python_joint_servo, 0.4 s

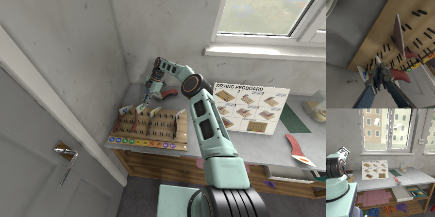R joints -5 81 47 38 -18 80 -113, 591 328 115, -34 38 -86, -67 -74 -6, 3. Torso joints 409. Base. Head 6 49. Camera -2 143 763, 66 7 -75, 10 -99 0
arm.servo_j([-0.088, 1.414, 0.819, 0.663, -0.314, 1.390, -1.975])
arm.gripper.move(0.003)
torso.move(0.409)
base.move(0.000, 0.000, 0.000)
head.move(0.101, 0.852)

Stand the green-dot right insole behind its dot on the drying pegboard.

arm.servo_j([-0.099, 1.463, 0.808, 0.635, -0.319, 1.367, -1.998])
arm.gripper.move(0.000)
head.move(0.098, 0.850)
